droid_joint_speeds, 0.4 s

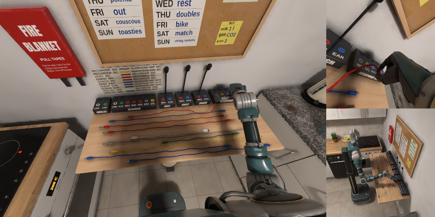R joints 8 34 12 101 8 -56 11, 577 -474 1035, 31 -35 -89, 89 -23 40, 2, tips 15 35 125, 16 59 126, 7 45 64, -10 43 57, -22 42 52. Torso joints 831. Base. Head -7 52. Camera 128 -15 1546, 62 -7 -78, -12 -99 0

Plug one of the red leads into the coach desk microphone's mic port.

[0.07, -0.40, 0.14, 0.16, -0.25, -0.22, 0.46, 1.00, 0.000, 0.000, 0.000, 0.000, 0.000, 0.000, 0.000, 0.000, 0.000, 0.000, 0.000, 0.000, 0.000, 0.000, 0.000, 0.000, 0.000, 0.000, 0.000, 0.00, 0.00]
